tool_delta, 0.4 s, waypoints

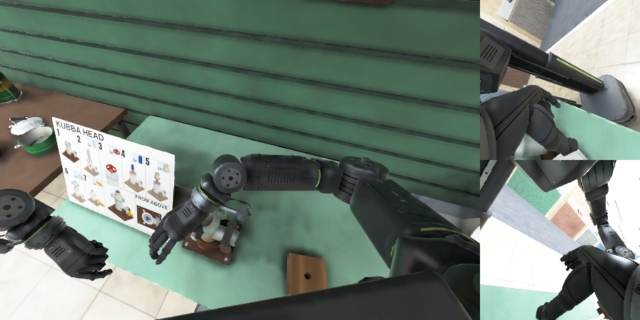R -134 454 113, -28 93 -25, -71 -38 -60, 81, tips 15 -8 103, 17 89 104, 3 90 105, -11 90 102, -23 87 86. L -322 495 95, 25 95 21, -65 0 76, 41, tips 12 -3 104, 13 -75 105, 5 -37 62, -8 -34 55, -18 -33 50. Base. Head -8 52. Camera 629, 0 79 62, 100 0 0

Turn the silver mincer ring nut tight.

R431493496500499500500t498502501i500500500m500500500r500500500l500501500 L500500500500500500501t501500500i500500500m500500499r500500500l500500500 B500500500
